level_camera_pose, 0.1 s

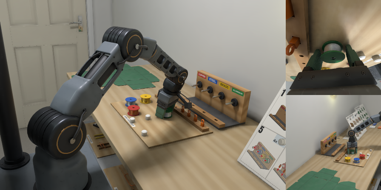R 104 490 1045, -19 97 14, -58 0 -81, 66. Base. Camera 1314, 1 37 93, 100 -2 0
R526622511481597514442500419066 B500500500

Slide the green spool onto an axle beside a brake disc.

R526623511481597514442500419026
